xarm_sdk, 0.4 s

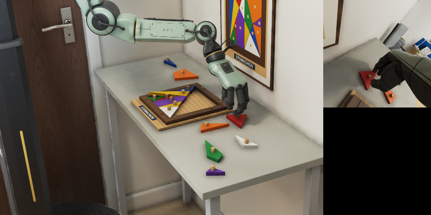R 524 -409 53, 0 1 -100, 6 -100 -1, 22, tips 20 35 148, 31 77 150, 8 77 150, -14 48 80. Base. Camera -394 -1739 834, 40 81 -43, 88 -47 -6
arm.set_servo_cartesian([524.4, -408.9, 53.3, -179.4, -0.3, 3.5])
arm.set_gripper_position(164)
arm.move_thumb(19.9, 35.5, 148.4)
arm.move_index(30.7, 76.8, 150.4)
arm.move_middle(8.4, 76.9, 149.8)
arm.move_ring(-13.8, 48.0, 79.8)
base.move(0.0, 0.0, 0.0)

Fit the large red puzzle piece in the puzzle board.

arm.set_servo_cartesian([527.0, -409.1, 51.5, -179.9, -0.2, 3.3])
arm.set_gripper_position(163)
arm.move_thumb(19.7, 35.6, 148.4)
arm.move_index(30.7, 74.7, 149.9)
arm.move_middle(8.4, 75.8, 149.7)
arm.move_ring(-13.8, 48.0, 79.9)
